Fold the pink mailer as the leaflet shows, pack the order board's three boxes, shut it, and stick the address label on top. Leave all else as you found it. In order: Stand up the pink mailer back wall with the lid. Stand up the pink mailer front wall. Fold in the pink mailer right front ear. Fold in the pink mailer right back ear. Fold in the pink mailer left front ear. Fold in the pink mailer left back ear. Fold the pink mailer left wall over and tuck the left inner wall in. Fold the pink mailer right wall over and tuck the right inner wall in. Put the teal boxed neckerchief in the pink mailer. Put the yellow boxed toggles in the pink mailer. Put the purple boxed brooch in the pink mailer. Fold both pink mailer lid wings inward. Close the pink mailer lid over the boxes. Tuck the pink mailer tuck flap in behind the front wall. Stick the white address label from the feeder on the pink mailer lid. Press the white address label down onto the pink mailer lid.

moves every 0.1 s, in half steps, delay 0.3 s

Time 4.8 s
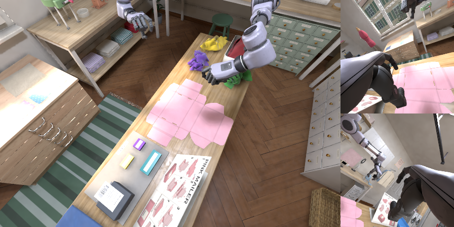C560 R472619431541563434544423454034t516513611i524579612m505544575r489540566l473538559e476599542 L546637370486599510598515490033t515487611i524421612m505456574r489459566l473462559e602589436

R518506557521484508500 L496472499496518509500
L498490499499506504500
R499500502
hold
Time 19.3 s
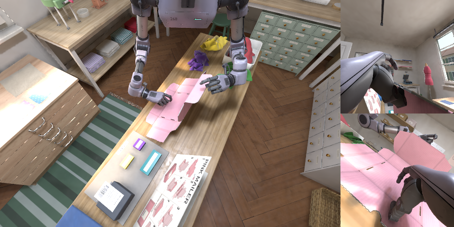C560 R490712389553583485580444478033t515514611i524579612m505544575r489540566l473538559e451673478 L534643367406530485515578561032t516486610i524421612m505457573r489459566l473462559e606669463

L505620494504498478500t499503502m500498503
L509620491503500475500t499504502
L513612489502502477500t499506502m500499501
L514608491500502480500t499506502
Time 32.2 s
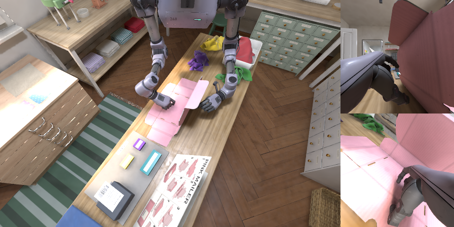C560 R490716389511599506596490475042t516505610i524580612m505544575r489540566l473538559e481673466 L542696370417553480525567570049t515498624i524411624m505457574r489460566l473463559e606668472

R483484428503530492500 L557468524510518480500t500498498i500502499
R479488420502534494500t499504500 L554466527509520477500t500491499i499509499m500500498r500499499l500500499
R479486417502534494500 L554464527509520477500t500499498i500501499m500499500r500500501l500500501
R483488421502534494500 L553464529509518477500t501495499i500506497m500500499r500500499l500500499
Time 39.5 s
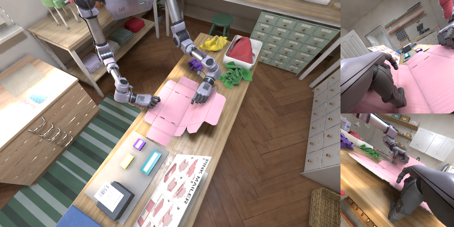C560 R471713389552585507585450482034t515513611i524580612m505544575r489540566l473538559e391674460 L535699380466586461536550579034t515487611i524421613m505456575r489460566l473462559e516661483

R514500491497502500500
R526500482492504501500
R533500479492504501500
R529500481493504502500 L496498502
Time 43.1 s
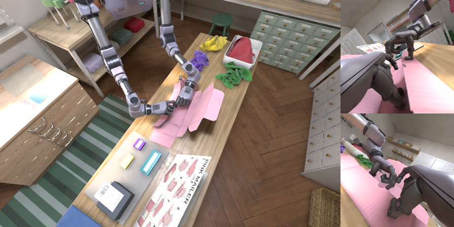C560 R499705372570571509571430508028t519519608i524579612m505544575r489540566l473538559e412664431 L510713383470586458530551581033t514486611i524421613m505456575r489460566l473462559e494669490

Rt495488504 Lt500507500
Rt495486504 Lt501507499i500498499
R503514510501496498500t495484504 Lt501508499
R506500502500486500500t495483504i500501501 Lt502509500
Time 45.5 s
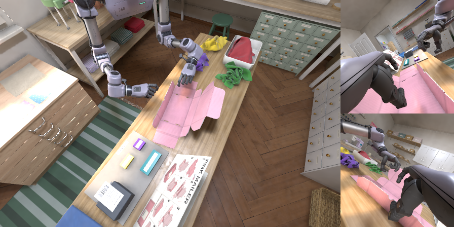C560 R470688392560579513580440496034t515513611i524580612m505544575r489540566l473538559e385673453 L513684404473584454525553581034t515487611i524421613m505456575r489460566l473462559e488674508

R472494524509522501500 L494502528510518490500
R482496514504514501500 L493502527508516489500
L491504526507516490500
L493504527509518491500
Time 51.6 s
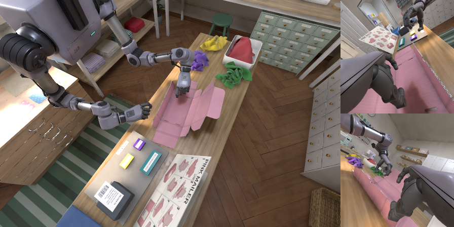C560 R465689359561574528572433520034t515513611i524580612m505544575r489540566l473538559e346670373 L511696394496598483518518597034t515487611i524421613m505456575r489460566l473462559e444665446

L499574502
L499550502
L500524500
hold
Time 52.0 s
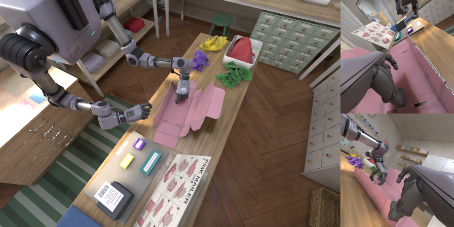C560 R465689359561574528572433520034t515513611i524580612m505544575r489540566l473538559e346670373 L511712395496598483517518597034t515487611i524421613m505456575r489460566l473462559e443666447

hold
L494516498t496502503
hold
Lt495503504
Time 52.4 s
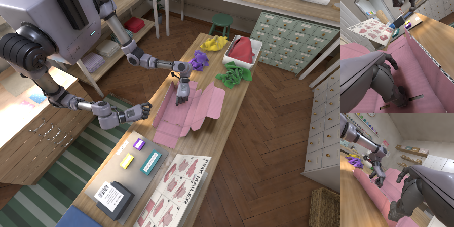C560 R465689359561574528572433520034t515513611i524580612m505544575r489540566l473538559e346670373 L512717395497599484517516597032t518485608i524421613m505456575r489460566l473462559e444666447

hold
R497498498 Lt495504505
Lt494504505
hold
Lt493505505
hold
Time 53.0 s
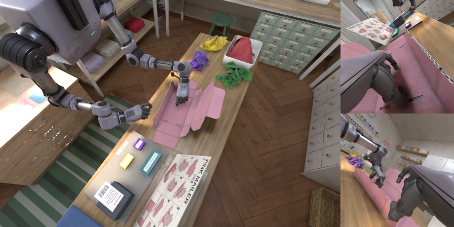C560 R465689359561574528572433520034t515513611i524580612m505544575r489540566l473538559e345670372 L512717395497599485517516597032t517485609i524421613m505456575r489460566l473462559e444666446

R506526495
R521570491 Lt493506504
R535582486 Lt493506504
R544556480 Lt492506504
R557526472502490507500
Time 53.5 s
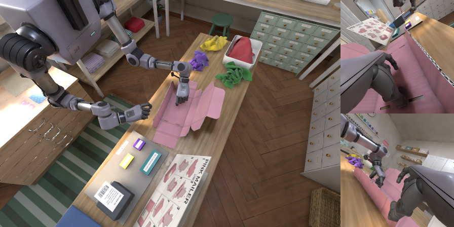C560 R465691359561574528572433520034t515513611i524580612m505544575r489540566l473538559e346670372 L512717395497599485517515597032t517485610i524421613m505456575r489460566l473462559e443666446

R572500466507474518500 Lt492507504
R584492473514456532500
R588496495516440546500 Lt493508504
R582498520516436546500
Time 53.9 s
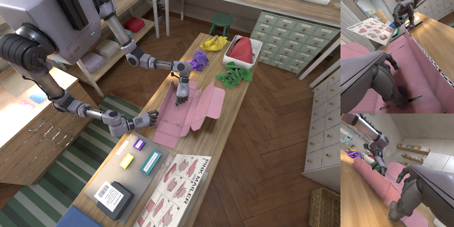C560 R474704355559575531572434522034t515513611i524580612m505544575r489540566l473538559e356673364 L511717395497599485517515597031t516485610i524421613m505456575r489460566l473462559e443666446

R569498545512444531500
R547500564509458514500 Lt495508504
R527506572509478501500
R506510569506494495500
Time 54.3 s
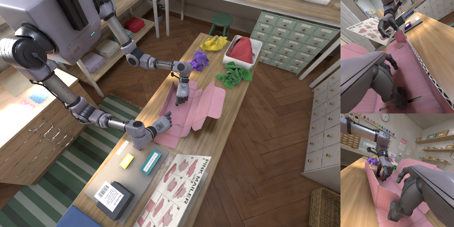C560 R493704356514581557574453548034t515513611i524580612m505544575r489540566l473538559e401668348 L512717395498599485517516597032t514485610i524421613m505456575r489460566l473462559e443666446

R487512562506500492500
R484508538 Lt496508504
R501500486499500502500
R511490434494504508500 Lt497509503
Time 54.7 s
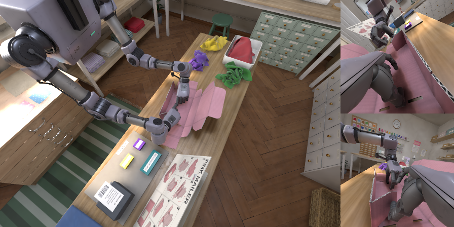C560 R498704369504578563567451556034t515513611i524580612m505544575r489540566l473538559e408666353 L512717395498599484517516597032t514485610i524421613m505456575r489460566l473462559e443666446

R497484399491514513500 Lt498510503
R482490395488524513500
R488500412485530511500 Lt497509503
R500506428482532507500
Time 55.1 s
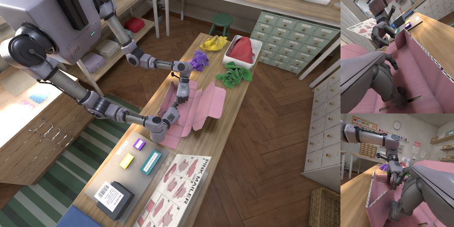C560 R498704368504578563568451555033t515514611i524580612m505544575r489540566l473538559e408666352 L512717395498599484517516597032t514485610i524421613m505456575r489460566l473462559e444666446

R506510435482534507500
R504512436482534507500 Lt498507503
R504510436481534506500 Lt498507502
R506510438481532506500
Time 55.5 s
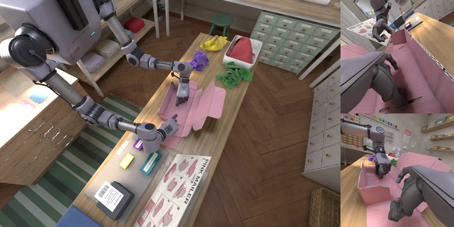C560 R497704346511585551583464543033t515514611i524580612m505544575r489540566l473538559e400668344 L512717394498599484517516597033t515486610i524421613m505456575r489460566l473462559e444666446

R506512438481532506500 Lt499507503
R525520442477536511500
R568546458470544525500 Lt499507502
R593554488466542530500
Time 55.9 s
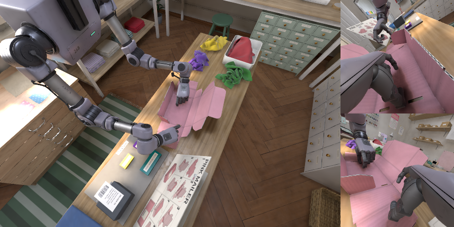C560 R498706333516591538592472527033t515514611i524580612m505544575r489540566l473538559e397669343 L512717394498599484517516597033t515486610i524421613m505456575r489460566l473462559e444666446

R567524534477524518500 Lt500506502
R517498555494502501500 Lt499506502
R467484542516478485500 Lt498506501
R442476525530462472500 Lt498507501
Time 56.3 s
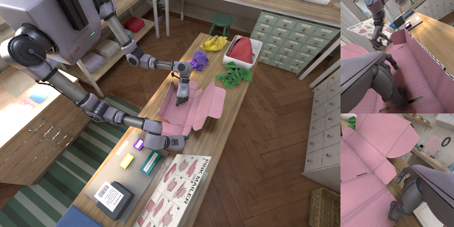C560 R510714323510598515599489503033t515514611i524580612m505544575r489540566l473538559e410665351 L512717394498599484517516597033t516486610i524421613m505456575r489460566l473462559e444666446

R444474529535454469500
R463480547533454475500i500499500 Lt499508501
R486484564522458487500
R502488568511464495500 Lt499508501
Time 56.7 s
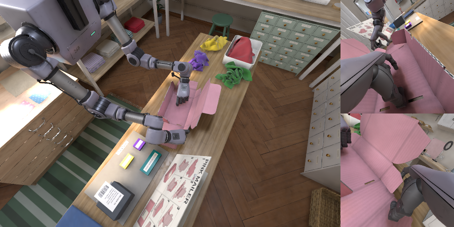C560 R508711331516596524597481513034t515514611i524580612m505544575r489540566l473538559e405667352 L512717394498599484517516597033t515486610i524421613m505456575r489460566l473462559e444665446

R519500569504468498500
R532512558500470500500i500500501 L491520506
R546520546500472500500 Lt499509500
R537516524500482500500
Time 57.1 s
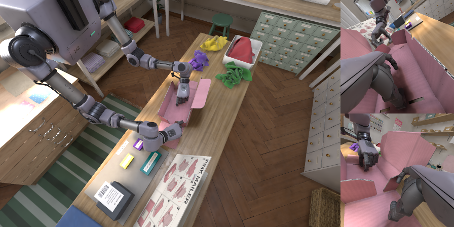C560 R505707346515588544586466539033t515513611i524579612m505544575r489540566l473538559e407666348 L512717394498599484517516597034t516487610i524421613m505456575r489460566l473462559e444665446

R490496493502504501500i500501500
R446482463499524502500
R428482435499536502500 Lt497508500
R439482428500538500500 Lt498508500
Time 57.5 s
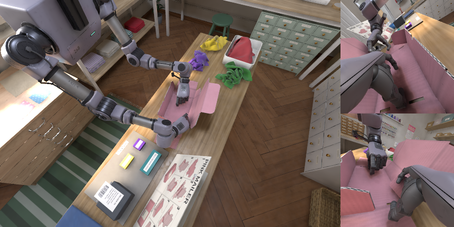C560 R512710353508588546578465552033t515513611i524579613m505544575r489540566l473538559e419659348 L512717394498599484517516597035t516488610i524421613m505456575r489460566l473462559e444665446

R466488455
hold
R499500502500502500500
hold
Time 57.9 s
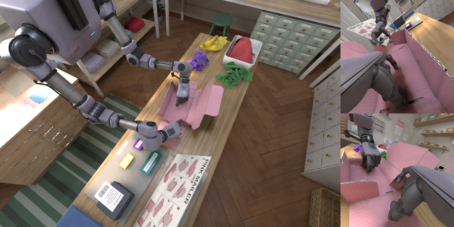C560 R500706340519589543588466532033t515514611i524580613m505544575r489540566l473538559e399669346 L512717394498599484517516597035t515488610i524421613m505456575r489460566l473462559e444665446

hold
R497502500
hold
R496504502
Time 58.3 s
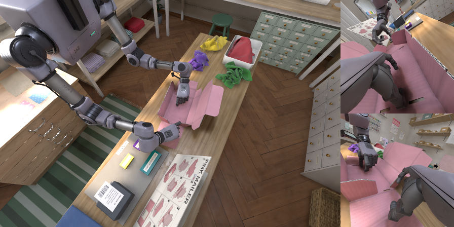C560 R500705340519588542589466531033t515514611i524579613m505544575r489540566l473538559e398669346 L512717394498599484517516597034t515488610i524421613m505456575r489460566l473462559e444665446

hold
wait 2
R487458491 L492472507
R481420486500496500500 L490424510
R490434510496480499500 L486394519t500498501
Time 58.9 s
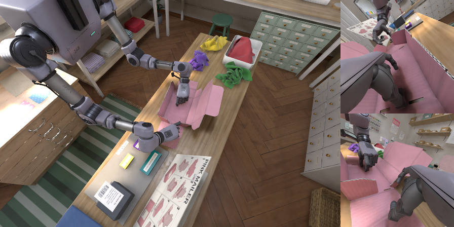C560 R500706340519589542589466531033t515514611i524579613m505544575r489540566l473538559e398669346 L512717394498599484517516597035t515488610i524421613m505456575r489460566l473462559e444665446

R507466542490460500500 L476398537497498500500t501493501
R512482565486450499500 L468430554487484501500t501493501
R509486569486452499500 L467468555476470500500t501495500
R508488568484452501500 L460484555468464499500
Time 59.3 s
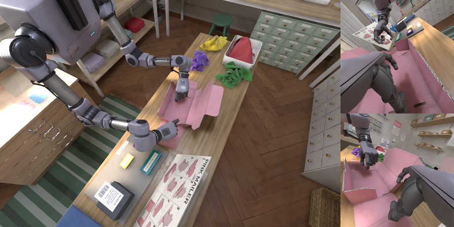C560 R497695339517589542587466537033t515514611i524580613m505544575r489540566l473538559e398669344 L510704396497599483517517597041t514494611i524421613m505456575r489460566l473462559e442667447

R509486566484450501500 L461484553467462501500
R510484567486450499500 L464484553467462501500
R510494564487454501500 L465484551467462498500
R514536565492472501500 L462486552467462498500
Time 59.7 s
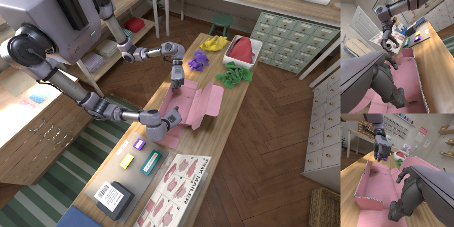C560 R499691355501594534564473572033t515514611i524580613m505544575r489540566l473538559e416662354 L502693408504594467497534594033t515486611i524421613m505456575r489460566l473462559e425673473

R518582563 L461484553466462500500
R511608540 L461484553467462501500
R505610511498500499500 L464490546468464499500
R501594496 L483522523480478497500
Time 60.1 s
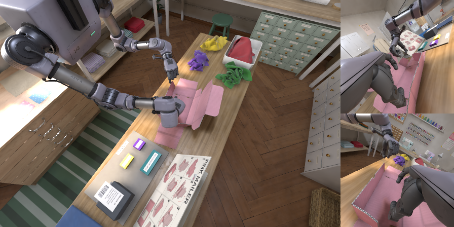C560 R502692367493596526543479588033t515514611i524580613m505544575r489540566l473538559e424657362 L496689417515586450475552582033t515486611i524421613m505456575r489460566l473462559e411671492

R500568493 L506556502493492500500
R502536494 L520568493
L520568493
Rt495496502 L530556492
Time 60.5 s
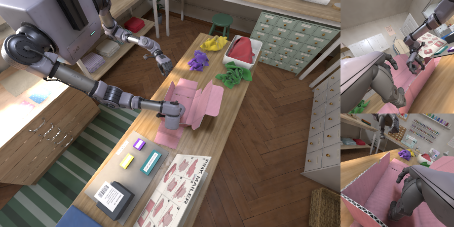C560 R502714372492596526541479589033t515514611i524580613m505544575r489540566l473538559e426655362 L490689426528575440458566562033t515486611i524421613m505456575r489460566l473462559e398662509

Rt494496503 L541536488
Rt493496503 L529516491
R496516502t493495503 L508504499
Rt492495504
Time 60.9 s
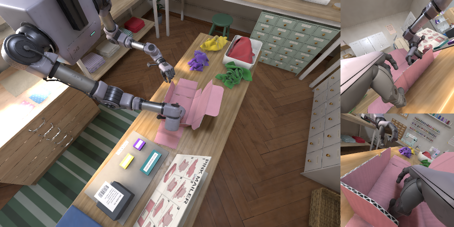C560 R503717371493597524542481589031t519516608i524580613m505544575r489540566l473538559e426654361 L496703424529574439458567561033t515486611i524421613m505456575r489460566l473462559e401666502

Rt491494504
Rt491494504
Rt490493504
Rt489493504 L521496495501510506500
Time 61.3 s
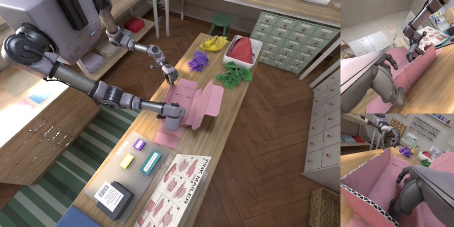C560 R503717371493597524542481589031t519516609i524580613m505544575r489540566l473538559e426655361 L499705423529574439458567561033t515486611i524421613m505456575r489460566l473462559e405668499

Rt489493504 L555488486504526518500
Rt489492504 L575484468511544533500
L569488446516560546500
L549494429517564547500
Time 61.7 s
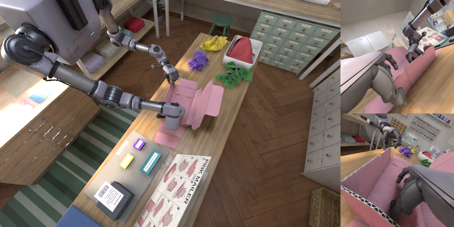C560 R503717372493597524543482589032t517515610i524580613m505544575r489540566l473538559e426655362 L504704421519576438460564566033t515486611i524421613m505456575r489460566l473462559e413669497

L522496419511558533500
L496498420503542517500
L478504429496522505500
L465510440491506499500
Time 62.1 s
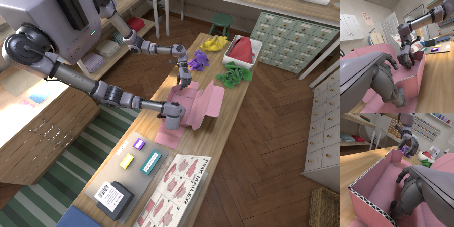C560 R504716372493597523543482589032t515514611i524580613m505544575r489540566l473538559e426655362 L513703410474581447474547584034t515487611i524421613m505456575r489460566l473462559e441668480

Rt492492503 L451514455490500497500t500500499
Rt492491502 L464510478493500500500
L509498511502500501500
L549488545510496503500
